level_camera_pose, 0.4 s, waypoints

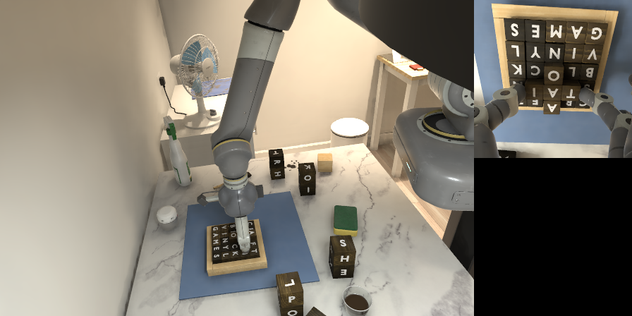R -62 648 626, -1 100 2, -8 -2 100, 72, tips 0 -49 176, 30 106 170, 0 46 178, -30 105 171. Camera 721, -7 54 84, 99 12 0
R484662407499600502492498600072t500500500i500500500m500500500r500500500

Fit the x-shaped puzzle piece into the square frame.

R484662406499600502492498600082t500494500m500505500r500501500
